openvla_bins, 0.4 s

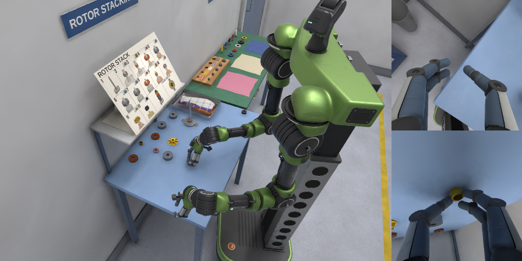R -36 173 1441, -42 82 39, 29 52 -80, 12, tips 0 -15 144, 12 18 146, -12 9 144. L -79 343 1143, -49 59 64, -13 -78 62, 24, tips 0 21 146, 12 -20 147, -12 -20 146. Base. Camera 1153, 2 -71 -70

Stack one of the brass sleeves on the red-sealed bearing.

126 111 116 128 128 128 0 128 128 128 128 128 128 128 128 128 128 128 128 128 128 128 49 128 128 128 128 128 128 128 128 128 128 128 128
